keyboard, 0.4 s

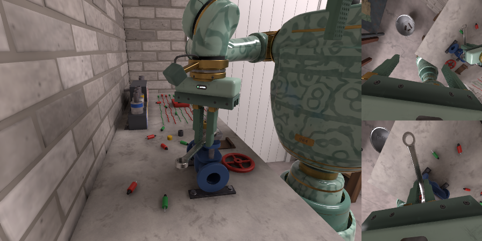R 47 166 342, -1 100 0, -87 0 49, 13. L 198 -22 175, 0 100 0, -48 0 88, 110. Base. Camera 334, 0 35 94, 100 0 0

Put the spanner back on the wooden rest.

R> a1 r21 s5 q1 x13
